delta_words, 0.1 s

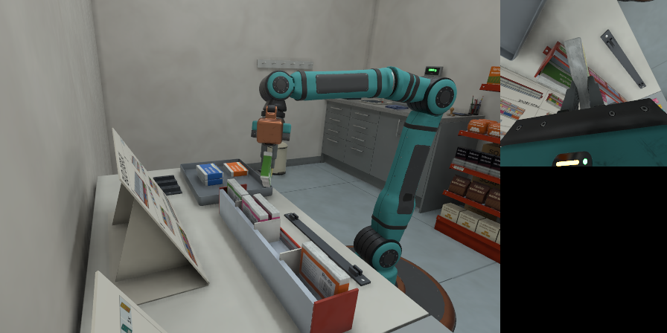R 61 283 845, -7 96 -27, 99 3 -15, 17. Base. Camera 455, 1 33 94, 100 -3 0

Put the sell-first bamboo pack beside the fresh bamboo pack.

R left 13 up 17 near 9 tipaway 8 ccw 7 close 1 B500500500
